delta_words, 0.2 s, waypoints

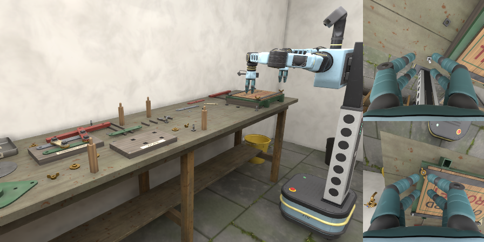R 823 278 1976, 0 100 1, -52 0 -85, 14, tips 19 -15 131, 19 15 131, -19 15 131, -19 -15 131. L 465 298 1631, 0 100 1, 36 -1 93, 30, tips 19 23 131, 19 -23 131, -19 -23 131, -19 23 131. Base. Camera 1262, 0 30 95, 100 0 0

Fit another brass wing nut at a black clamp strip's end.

R up 2 away 1 tipaway 0 open 1t500499500i500500500m500500500r500500500 L left 53 up 8 near 47 tipnear 1 ccw 18 open 1t500500500i500500500m500500500r500500500 B500500500
